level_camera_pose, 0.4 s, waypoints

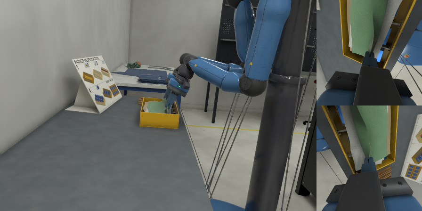R 66 299 1374, -41 91 -1, -91 -41 -1, 2. L 69 298 1188, -40 92 0, 92 40 1, 3. Base. Camera 1193, 2 25 97, 100 -7 0
R517575594459591499409459499002 L517575547460592500592540501003 B500500500

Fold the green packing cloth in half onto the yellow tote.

R519579594457590500410457499000 L520578547457590500590543501000
